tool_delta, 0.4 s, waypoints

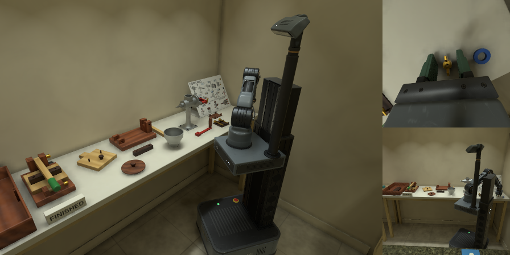R 431 722 1746, -19 84 51, 94 0 35, 42. Base. Camera 745, 1 44 90, 100 -2 0

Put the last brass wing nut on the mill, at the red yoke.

R499500500500500500458
